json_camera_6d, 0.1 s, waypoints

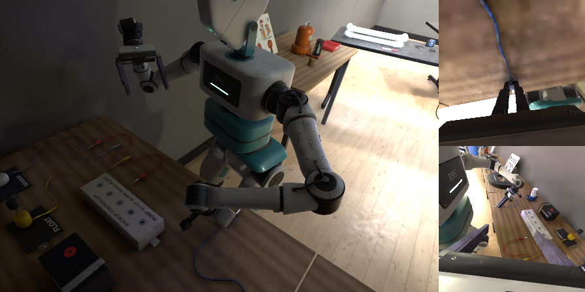R -257 -208 974, 33 93 -18, -88 23 -42, 128. L 37 232 898, 35 40 85, -70 -49 52, 14. Base. Camera 762, 7 -77 -63
{"right": {"position": [-0.257, -0.208, 0.974], "rotation": [0.349, -0.295, -0.890, -0.877, 0.231, -0.421], "gripper": 0.128}, "left": {"position": [0.037, 0.232, 0.898], "rotation": [-0.619, 0.778, -0.109, -0.703, -0.486, 0.520], "gripper": 0.014}, "base": [0.000, 0.000, 0.000]}

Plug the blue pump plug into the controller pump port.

{"right": {"position": [-0.258, -0.207, 0.974], "rotation": [0.349, -0.295, -0.890, -0.877, 0.231, -0.421], "gripper": 0.128}, "left": {"position": [0.021, 0.179, 0.851], "rotation": [-0.746, 0.623, -0.237, -0.638, -0.565, 0.523], "gripper": 0.000}, "base": [0.000, 0.000, 0.000]}
